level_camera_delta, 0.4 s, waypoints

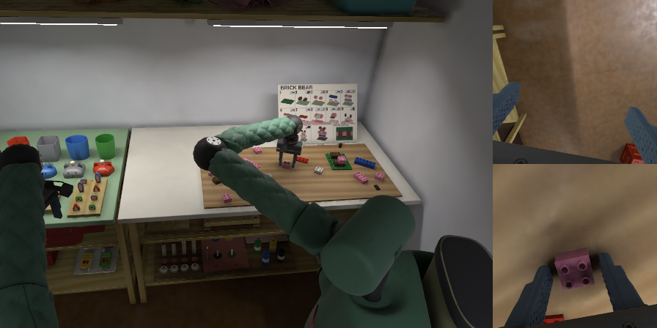R 247 1044 1476, 0 100 0, -98 0 22, 49. L -474 746 714, 0 100 0, -18 0 -98, 110. Base. Camera 1071, 3 58 81, 100 -6 0

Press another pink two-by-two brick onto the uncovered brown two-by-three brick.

R500499500500500500460 L500500500500500500500 B500500500
